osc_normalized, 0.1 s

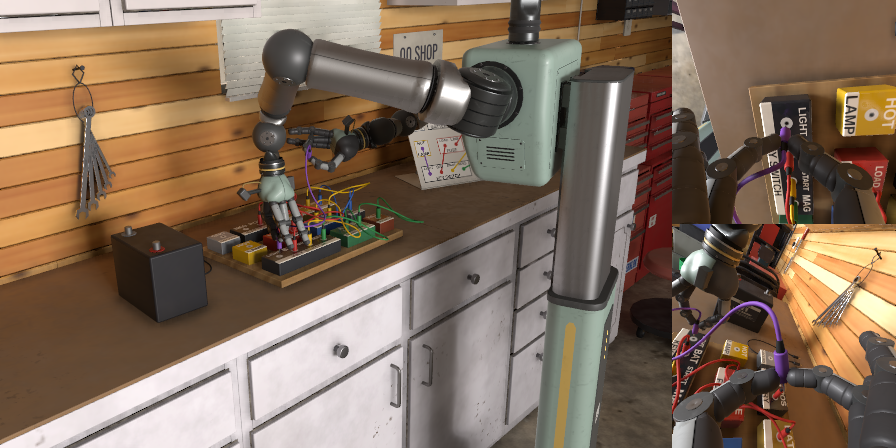R 597 -3 238, 50 84 -18, 76 -33 56, 5, tips 0 -13 128, 23 78 145, 0 10 129, -23 86 142. L 540 226 110, -6 2 -100, 92 -40 -6, 5, tips 0 13 144, 23 -88 141, 0 -10 147, -23 -85 143. Base. Camera -320 1440 658, 47 -82 -33, -87 -49 -2

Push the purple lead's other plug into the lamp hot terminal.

[0.000, 0.000, 0.000, 0.000, 0.000, 0.000, 1.00, 0.000, 0.000, 0.000, 0.000, 0.000, 0.000, 0.000, 0.000, 0.000, 0.000, 0.000, 0.000, 0.001, -0.001, -0.014, 0.000, 0.000, 0.000, 1.00, 0.000, 0.000, 0.000, 0.000, 0.000, 0.000, 0.000, 0.000, 0.000, 0.000, 0.000, 0.000, 0.000, 0.000, 0.000]
